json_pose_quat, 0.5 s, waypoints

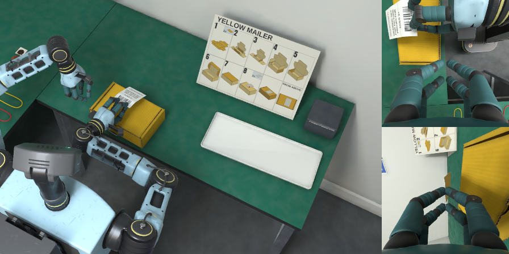R 529 106 163, 96 -8 -25, -25 2 -97, 0, tips 18 -5 130, 19 5 131, -19 6 130, -19 -5 130. L 474 228 205, -2 -26 -96, -100 8 0, 3, tips 19 9 131, 19 -9 131, -19 -9 131, -19 9 131. Base. Camera -284 -517 1692, 47 20 -86, 45 -89 4
{"right": {"position": [0.529, 0.106, 0.163], "rotation": [0.415, -0.536, 0.583, -0.449], "gripper": 0.000, "thumb": [0.018, -0.005, 0.130], "index": [0.019, 0.005, 0.131], "middle": [-0.019, 0.006, 0.130], "ring": [-0.019, -0.005, 0.130]}, "left": {"position": [0.474, 0.228, 0.205], "rotation": [0.098, 0.673, -0.728, 0.089], "gripper": 0.003, "thumb": [0.019, 0.009, 0.131], "index": [0.019, -0.009, 0.131], "middle": [-0.019, -0.009, 0.131], "ring": [-0.019, 0.009, 0.131]}, "base": [0.000, 0.000, 0.000]}

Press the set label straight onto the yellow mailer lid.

{"right": {"position": [0.521, 0.113, 0.142], "thumb": [0.018, 0.009, 0.123], "index": [0.019, -0.020, 0.115], "middle": [-0.019, -0.015, 0.118], "ring": [-0.019, 0.015, 0.118]}, "left": {"position": [0.523, 0.221, 0.191], "rotation": [0.098, 0.670, -0.731, 0.090], "thumb": [0.018, 0.009, 0.131], "index": [0.019, -0.010, 0.131], "ring": [-0.019, 0.010, 0.131]}}
